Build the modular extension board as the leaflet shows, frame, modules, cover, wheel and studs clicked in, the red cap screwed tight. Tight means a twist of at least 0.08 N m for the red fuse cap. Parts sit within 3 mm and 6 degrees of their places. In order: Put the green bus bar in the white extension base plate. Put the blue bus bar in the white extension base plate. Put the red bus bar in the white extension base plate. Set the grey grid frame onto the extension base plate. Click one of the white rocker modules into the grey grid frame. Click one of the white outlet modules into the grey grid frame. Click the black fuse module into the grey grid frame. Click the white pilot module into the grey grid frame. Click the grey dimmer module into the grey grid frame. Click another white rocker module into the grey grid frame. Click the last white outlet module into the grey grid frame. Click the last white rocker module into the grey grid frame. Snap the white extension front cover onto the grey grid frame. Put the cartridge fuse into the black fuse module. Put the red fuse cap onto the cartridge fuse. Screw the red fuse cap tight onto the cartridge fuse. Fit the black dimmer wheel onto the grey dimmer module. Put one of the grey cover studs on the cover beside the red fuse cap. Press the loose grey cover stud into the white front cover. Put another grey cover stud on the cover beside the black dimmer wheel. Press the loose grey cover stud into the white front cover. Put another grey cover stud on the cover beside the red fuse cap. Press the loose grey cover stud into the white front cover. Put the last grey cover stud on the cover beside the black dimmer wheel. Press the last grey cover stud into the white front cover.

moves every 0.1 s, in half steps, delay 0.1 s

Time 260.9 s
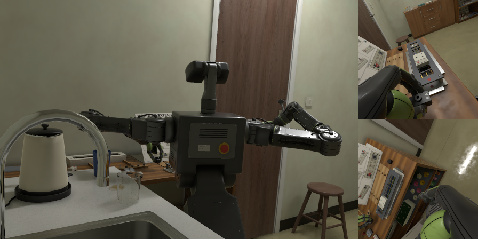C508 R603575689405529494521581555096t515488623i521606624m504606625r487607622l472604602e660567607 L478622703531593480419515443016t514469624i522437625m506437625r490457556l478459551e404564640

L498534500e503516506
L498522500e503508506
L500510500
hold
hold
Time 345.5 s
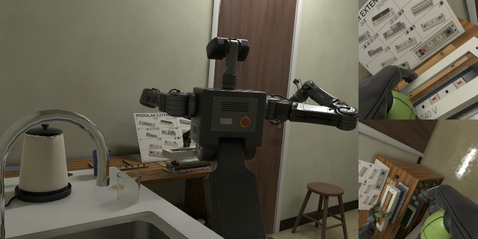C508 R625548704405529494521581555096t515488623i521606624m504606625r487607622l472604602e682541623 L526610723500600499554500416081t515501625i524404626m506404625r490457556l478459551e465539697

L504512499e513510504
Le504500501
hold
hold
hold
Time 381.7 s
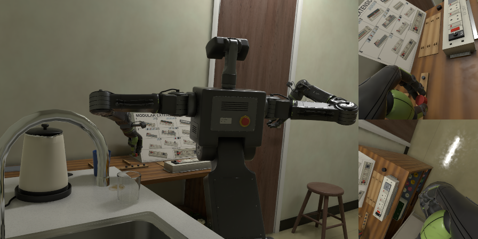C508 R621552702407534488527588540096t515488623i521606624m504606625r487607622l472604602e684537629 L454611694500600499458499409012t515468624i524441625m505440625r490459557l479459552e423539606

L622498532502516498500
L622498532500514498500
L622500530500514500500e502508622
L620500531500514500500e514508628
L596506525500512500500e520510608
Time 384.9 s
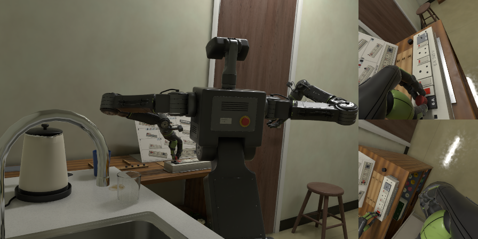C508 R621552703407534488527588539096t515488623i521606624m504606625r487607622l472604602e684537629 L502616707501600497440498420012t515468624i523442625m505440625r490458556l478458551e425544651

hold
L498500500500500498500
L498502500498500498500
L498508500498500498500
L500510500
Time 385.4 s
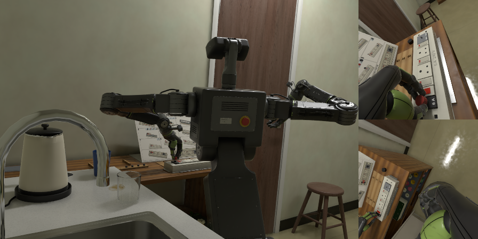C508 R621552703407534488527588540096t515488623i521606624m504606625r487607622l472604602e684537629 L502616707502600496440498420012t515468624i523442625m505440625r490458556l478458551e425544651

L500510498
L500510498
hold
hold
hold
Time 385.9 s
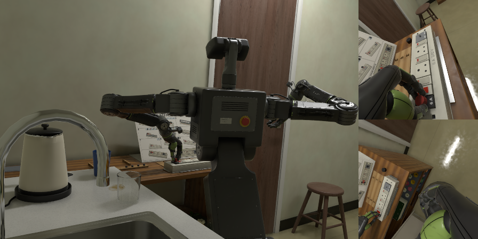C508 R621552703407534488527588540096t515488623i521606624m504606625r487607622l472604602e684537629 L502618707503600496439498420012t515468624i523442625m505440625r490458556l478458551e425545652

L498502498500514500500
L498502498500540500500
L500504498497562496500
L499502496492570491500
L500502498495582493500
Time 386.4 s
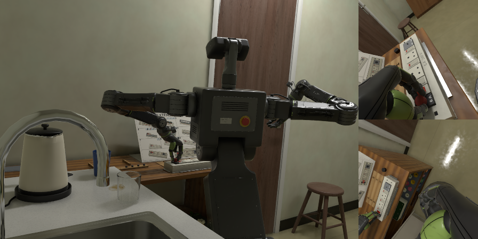C508 R621552702407534488527588540096t515488623i521606624m504606625r487607622l472604602e684537629 L502618707503600495418499443012t515468624i523442625m505440625r490458556l478458551e426541654

L498502500507602497500
L498502500511608494500
L500504500507602493500t500483494m501507497r500499499
L500502502503596495500
L500502502501596496500
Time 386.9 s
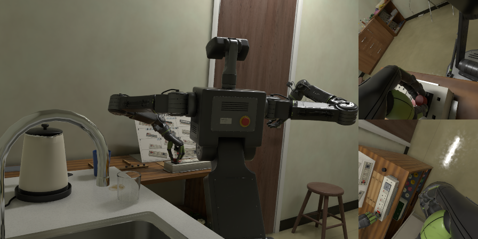C508 R621552702407534488527588540096t515488623i521606624m504606625r487607622l472604602e684537629 L502619707503600497404503528012t515468624i523442625m506441625r490458556l478458551e432546665

L500502502501596496500
L500502502501594496500
L500502500504594497500
L502502500504596497500
L502502500504596497500
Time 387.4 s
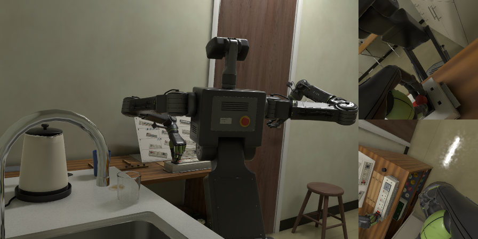C508 R621552703407534488527588539096t515488623i521606624m504606625r487607622l472604602e684537629 L502619707503600497459504591012t515468624i524441625m507440625r490457556l478458551e445550681

L500502500501594496500
L500502498501594496500
L502502498504596497500
L502500498504592497500
L500500498502584498500
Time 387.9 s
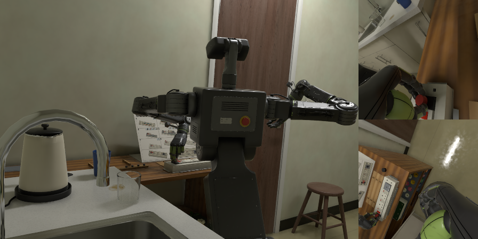C508 R621552703407534488527588539096t515488623i521606624m504606625r487607622l472604602e684537629 L502619707503600496543502590012t515468624i524441625m507440625r490457556l478458551e457549691

L500502498502564498500
L500502498500534498500
hold
L500500498500502500500
hold
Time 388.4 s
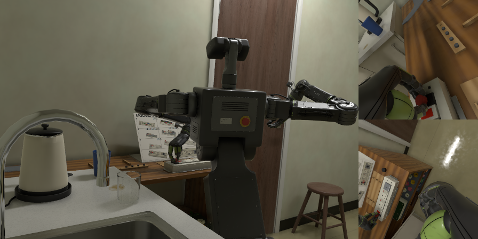C508 R621552703407534488527588539096t515488623i521606624m504606625r487607622l472604602e684537629 L502619708503600495573501568012t515468624i524441625m507440625r490457556l478458551e460548693

L498500498
hold
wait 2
L498498498
hold
hold
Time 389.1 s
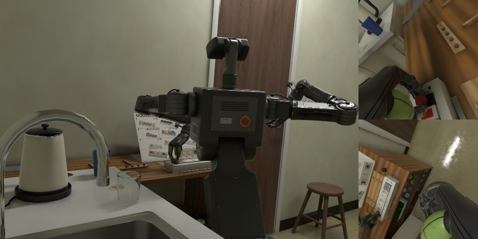C508 R621552703407534488527588539096t515488623i521606624m504606625r487607622l472604602e684537629 L502619708503600495573501568012t515468624i524441625m507440625r490457556l478458551e460548693

hold
Lt501488497i499506498m499506498
L500500498t500496499i500502499m500502499
L502502498t500501500i500499500m500499500e503488504
Lt500503500i500497500m501497500
Lt500505500i500495500m500495500
Lt500506500i500491500m500493500r500502504l500502504
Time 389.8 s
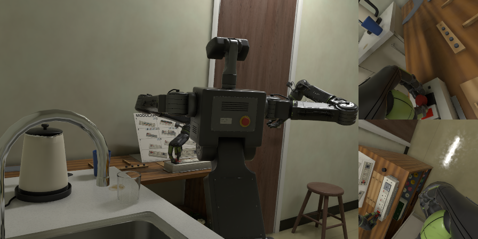C508 R621552703407534488527588539096t515488623i521606624m504606625r487607622l472604602e684537629 L502619708503600496573501568016t515470624i524440625m507438625r490457556l478458551e460547694

Lt500503500i499491500r500501503l500501503
Li500496500m500497500r500502507l501502506
L498498498502496500500t500501501r500501504
L499498496505474503500l500500503e505478505
L499498496507446507500i500501500r500500502l500500502e498470502
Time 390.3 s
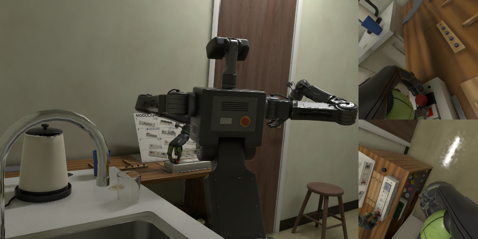C508 R621552703407534488527588539096t515488623i521606624m504606625r487607622l472604602e684537629 L502619708503600496572501569028t515474624i524431625m507432625r490460562l479461557e460547694

L498496500507420505500r500500502l500500502
L498496500502402502500r500500502e463506476
L498496498500394500500r500500502
L498496498500392498500r500500502
L496496499500392498500
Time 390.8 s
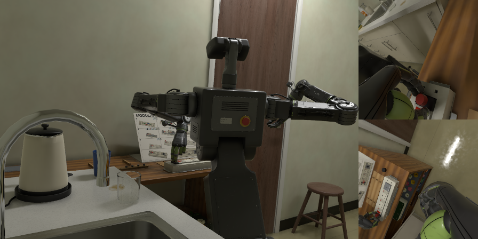C508 R621552703407534488527588539096t515488623i521606624m504606625r487607622l472604602e684536629 L502618708499600501507499600028t515475625i524432625m507432625r490460565l478461559e454545690

L495498497500394498500
L497498496502394498500e435504433
L499498496502392500500
L499498496502392500500
L499498494502394498500e447490420
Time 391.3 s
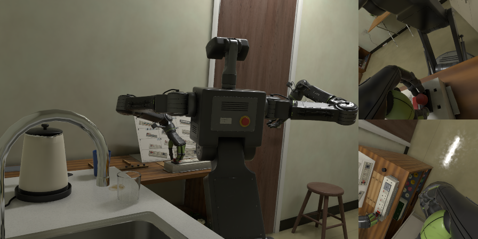C508 R621552703407534488527588539096t515488623i521606624m504606625r487607622l472604602e684537629 L502618708499600500419499559028t515475625i524432625m507432625r490460566l478461559e438547674

L499498494502400498500
L499498496502408498500
L499500496502416500500
L500498498502426500500
L504498497502432498500e488508466
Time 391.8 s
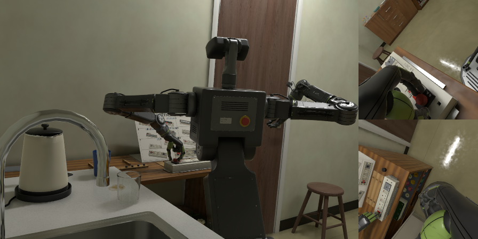C508 R621552703407534488527588540096t515488623i521606624m504606625r487607622l472604602e684536629 L501618707499600500403499474028t515475625i524432625m507432625r490460566l478461559e427544656

L503498495500432498500e491532465
L501498496500430498500e496546466
L498498500502438500500
L498498502502464500500
hold
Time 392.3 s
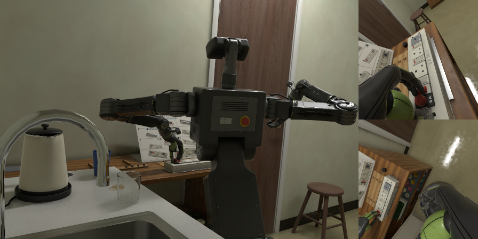C508 R621552702407534488527588540096t515488623i521606624m504606625r487607622l472604602e684536629 L502618706500600500436500423028t515475625i524432625m507432625r490460566l478461559e425551648

hold
hold
L498500500t500493499i500509500m500509500
L496500501i500511500m500511500
L496500501498500500500t500494500i500506500m500507500
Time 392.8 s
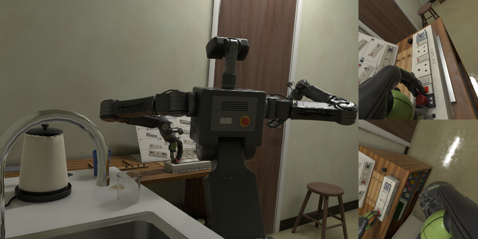C508 R621552703407534488527588540096t515488623i521606624m504606625r487607622l472604602e684536629 L502618707500600500440500420021t515472625i524436626m507436625r490460566l478461559e425552648

Lt500496500i500502500m499500500
Lt501497499i499503499m499503498
L498500498t501491497i499507498m499507497r500500498l501500498
Lt502486495i498510497m500510496r500500497
Lt501485495l501500497
L498500498500504500500t501484495i498510497m500510497r500500497
L498502498500528500500r500500497l500500498
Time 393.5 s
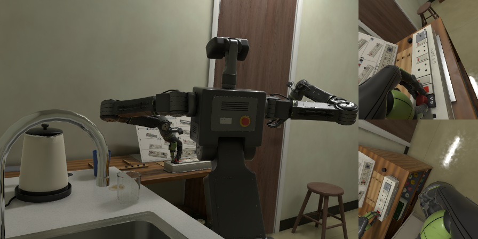C508 R621552703407534488527588539096t515488623i521606624m504606625r487607622l472604602e684536629 L502618707500600500440500420013t515468624i524441626m506439625r490460564l479461557e425552648

L497504496500554500500l500500498
L497504496498574500500m499509496r500500497l500500498
L498504498498586500500
L498504500500594500500t501485495r500499497l500499498
L498504500500596498500
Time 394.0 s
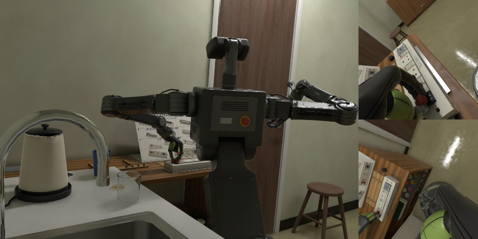C508 R621552703407534488527588540096t515488623i521606624m504606625r487607622l472604602e684536629 L502619707499600500409499460012t515468624i524441626m506440625r490460560l479461554e426547653

L498502500500596498500
L498504500500596498500t500484495m500507497r499499498l500499498
L498504500500596500500
L500502500500596500500
L500502500500596500500
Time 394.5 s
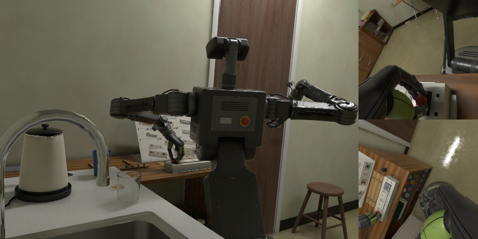C508 R621552703407534488527588540096t515488623i521606624m504606625r487607622l472604602e684536629 L502619707500600500410500544012t516468624i524441626m506441625r490459557l478459551e434551668

L500502500500596500500t499484495r500498499l500499500
L500502500500594500500
L500502500500594500500
L500504500502596500500
L500502500502596500500
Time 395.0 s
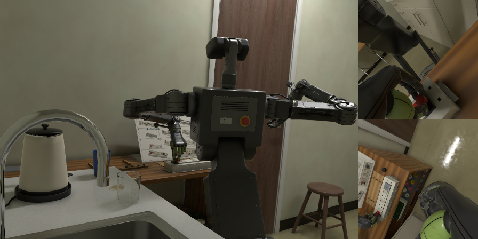C508 R621552703407534488527588539096t515488623i521606624m504606625r487607622l472604602e684536629 L502619707501600500475501597012t516468624i524441626m506441625r490457556l478458551e448553684

L502502500500596502500
L502502500500594502500
L500502500500588500500
L500502498500578500500t498485495m500507498
L502502498502550500500
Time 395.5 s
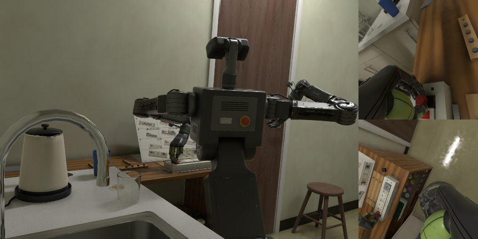C508 R621552703407534488527588539096t515488623i521606624m504606625r487607622l472604602e684536629 L502619707501600499557500582012t515468624i524441626m506440625r490457556l478458551e458551692

hold
hold
L498498498500500500500
hold
L500500498
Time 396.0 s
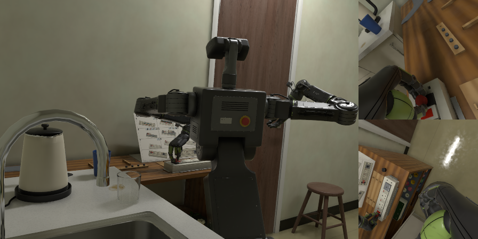C508 R621552703407534488527588539096t515488623i521606624m504606625r487607622l472604602e684536629 L502619707501600499573500568012t514468624i524442626m506440626r490457556l478458551e460550693

L500500498
Lt500486495i498508497m500507497
L500500498t500493498i499503499m500503499
L502502498t500501500i500499500m500499500e503490504
Lt500502500i500497500m500497500
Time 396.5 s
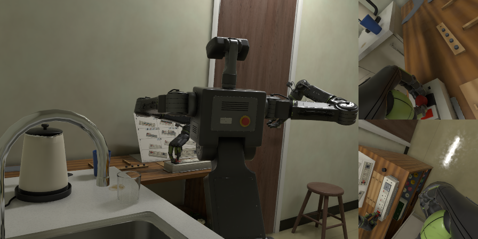C508 R621552703407534488527588539096t515488623i521606624m504606625r487607622l472604602e684536629 L502619707500600499573500568013t514469624i524441626m506440626r490457556l478458551e460550693

Lt500504500i500496500m500495500
Lt500507500i500491499m500492499r500501502l500501501
Lt501505500i500491499r500502506l501502505
Lt501502501i499494500m500497500r500502504l500502503
Li499499500r500503504l501502505
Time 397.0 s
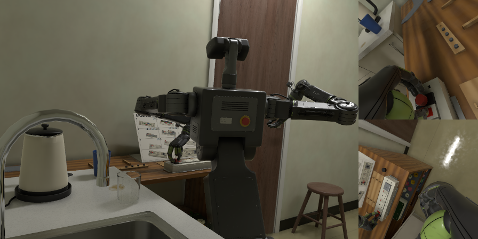C508 R621552703407534488527588539096t515488623i521606624m504606625r487607622l472604602e684536629 L502619707501600499573500568028t514475624i524431625m506431625r490458559l478459554e460549693

L498498498500482500500r500502504l500500503e503486504
L498500500500456500500t501500500e501474504
L498498500500426502500i500501500l500500502
L498498500500406500500r500500502e472504483
L496498499500396500500
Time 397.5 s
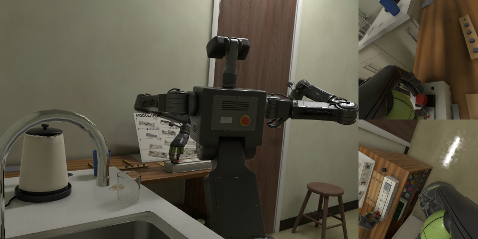C508 R621552703407534488527588539096t515488623i521606624m504606625r487607622l472604602e684536629 L502619708500600500541500591028t515475625i523432625m506432626r490461564l478460558e459546693

L496496499500392500500r500499501l501500501
L498496498500392498500r500499501
L498498498500392498500
L497498496500392500500
L497498496500392500500e436498429
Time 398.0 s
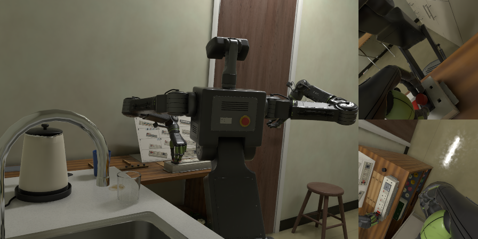C508 R621552703407534488527588539096t515488623i521606624m504606625r487607622l472604602e684536629 L502619708500600499445500584028t515475624i523432625m506432626r490460566l479460559e445550682

L499498496502394500500
L499498496502394498500
L499496496502398498500e450490420
L499498496502404500500
L499498496502412500500
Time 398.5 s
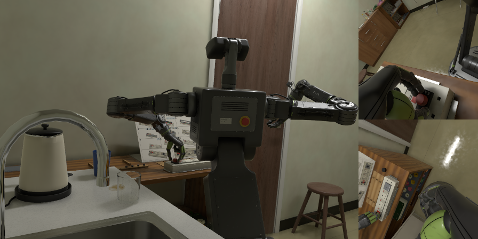C508 R621552703407534488527588539096t515488623i521606624m504606625r487607622l472604602e684537629 L502619708500600499400500502028t515475624i523432625m506432626r490460566l479460559e430549662

L501498496502422500500
L501498496500428500500
L502498498500430498500e489514465
L502498498500428498500e495544462
L502498498502434500500
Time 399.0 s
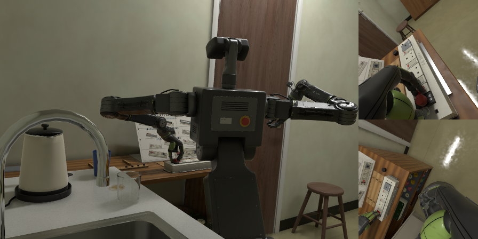C508 R621552703407534488527588540096t515488623i521606624m504606625r487607622l472604602e684537629 L502619707500600499422500437028t515475624i523432625m506432626r490460566l479460559e425548650

L498498500502460500500
hold
hold
Lt500497500i500501500m500503500
L498502500500500502500t500491500i500508501m500508500
Lt500494499i500502500m500503499
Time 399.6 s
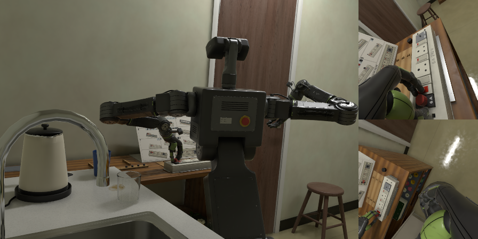C508 R621552703407534488527588539096t515488623i521606624m504606625r487607622l472604602e684536629 L502618707501600500439500421027t515474624i523432625m506432626r490460566l479460559e425554646

Lt500496500i500503500m500505500
Li500503499m500502499
Lt500492498i500507499m500505499r500500499l500500499
Lt501488496i499508498m500506497r500500497l500500497
Lt501490497i499505499m500505498
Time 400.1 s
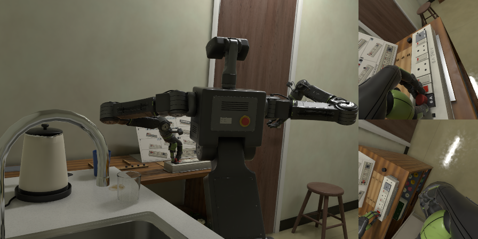C508 R621552703407534488527588540096t515488623i521606624m504606625r487607622l472604602e684536629 L502619707500600500439500421015t515468624i524439625m506438625r490460565l479460559e425554647

L500498498500504500500t501489497i499505499m500506498r500500497
L500500498500526500500i499505498r500500497l501499498
L500504498500554500500l501499498
L498504498498576500500r500500497l501499498
L498504498498588500500t501488496i499506498m499506497r500500497l500500498
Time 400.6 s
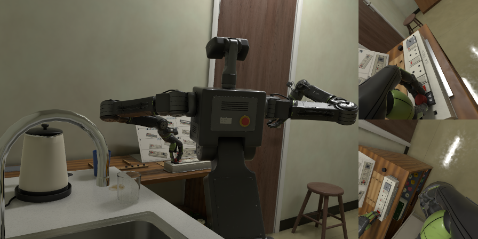C508 R621552703407534488527588540096t515488623i521606624m504606625r487607622l472604602e684536629 L502619707499600500421500439013t516467624i524439625m506438625r490460561l479459555e425552648

L498502500500592500500t501486495i499507498m499507497l500500498
L500502498500594498500t501484495r500499498l500500498
L500504498500596498500r500499498l500499498
L500504500500596500500t500485495i499507498
L500502500498596500500r500499499
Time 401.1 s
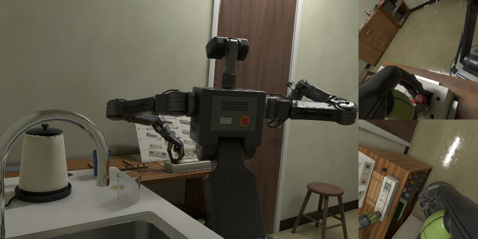C508 R621552703407534488527588540096t515488623i521606624m504606625r487607622l472604602e684536629 L502619707500600501402500519012t516467624i524440625m505439625r490459557l479459552e430552660

L500502500498596500500
L500504498500596502500
L500504498500594502500r499499499
L500502498500594502500
L500502498500594500500
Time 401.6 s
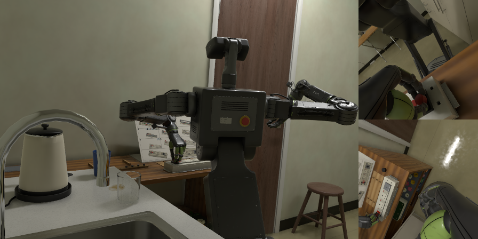C508 R621552703407534488527588539096t515488623i521606624m504606625r487607622l472604602e684536629 L502619707501600500451500587012t516467624i524440625m505439625r490458556l478458551e443555678

L500504498500596502500
L500504498500596502500
L500502498500594502500
L500502498500592502500
L498502498500588502500
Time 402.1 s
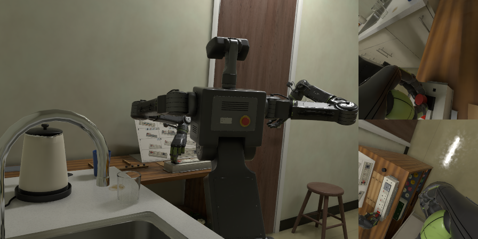C508 R621552703407534488527588539096t515488623i521606624m504606625r487607622l472604602e684536629 L502619708502600500535500594012t516467624i524440625m505439625r490458556l478458551e455554689

L497502496500578500500
L497502496500550500500
hold
L498502498502504502500t497485495r500499500
hold
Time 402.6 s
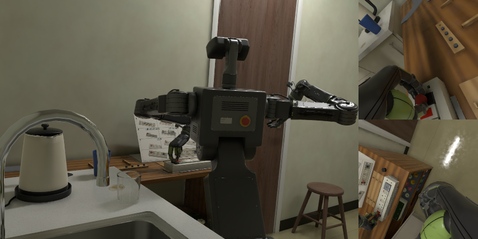C508 R621552703407534488527588539096t515488623i521606624m504606625r487607622l472604602e684536629 L502619707502600498573500568012t517467624i524440625m505439625r490458556l478458551e459552692

L498498498500500500500t498488496i499506498m501505498
L500500498t500496499i499502499m500502499
L498504498t501501500i500499500m500499500r500501500e505490505
L498504498502500502500t501503500i500497500m499498500
Lt501505500i500495500m500496500
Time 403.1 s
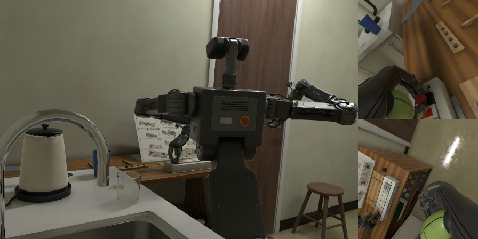C508 R621552703407534488527588539096t515488623i521606624m504606625r487607622l472604602e684536629 L502619707502600498574500568014t516467624i524438625m506438625r490458556l478458551e459551692

Li500496500
Lt501505501m500497500
Lt501506501
L498502500502496500500
L500500500502476502500t501507502e503482506
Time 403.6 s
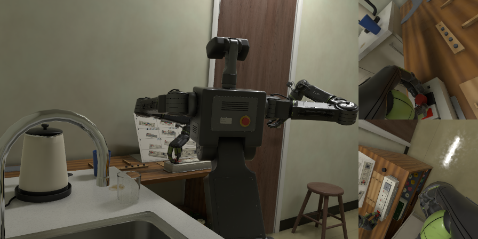C508 R621552703407534488527588540096t515488623i521606624m504606625r487607622l472604602e684536629 L502619707501600499574500568020t516469623i524434625m505434625r490458556l478458551e460551692

L500500500503452504500t501507502e504458509
L498498502503426504500t501508502e494466501
L496500503502406502500
L494500501500398500500t502504501e460508473
L494498499500398500500t500499500i500499500r500501502l500501501
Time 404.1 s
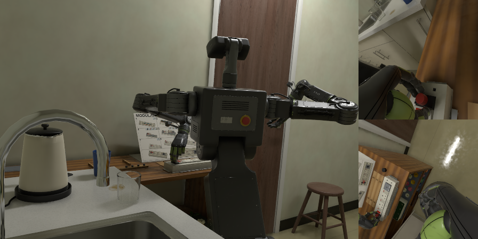C508 R621552703407534488527588539096t515488623i521606624m504606625r487607622l472604602e684536629 L502619708499600501522500597027t516476625i524434625m505434625r490458556l478458551e457546692

L496496499502398500500m500499500r500500503
L498496498502398498500t498497499m501499500r500501503l500502505
L498496498502398498500i500499500r500501506l500501504
L497498496502398498500t498499500r500501505
L499498496502398500500r500500504l501500502e440496428
